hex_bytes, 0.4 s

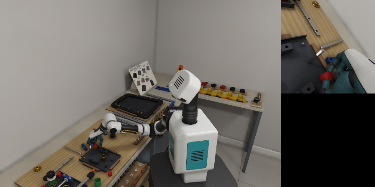R -284 929 1165, 0 100 0, -100 0 -2, 8, tips 18 31 107, 18 62 109, 7 45 62, -10 43 56, -22 42 50. Base. Camera 1773, 1 42 91, 100 -2 0

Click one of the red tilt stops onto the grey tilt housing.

7F380985281E7FC7E1FFF800800800800800800800800800800800800800800800800800800
